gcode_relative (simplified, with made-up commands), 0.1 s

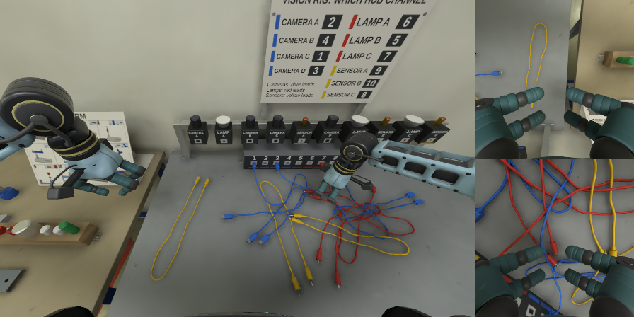R 443 -322 66, 0 1 -100, -78 63 0, 26, tips 19 -21 109, 19 21 109, -19 21 109, -19 -21 109. L 345 286 236, -1 0 -100, 0 100 0, 25, tips 19 21 109, 19 -21 109, -19 -21 109, -19 21 109. Base. Head 0 47. Camera 133 -1 575, 68 0 -73, 0 -100 0

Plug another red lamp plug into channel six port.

T1 G91 G1 X-0.5 Y-1.2 Z-3.5
T2 G91 G1 X0.0 Y0.0 Z0.0 A0.0 B0.0 C0.0 S25.6
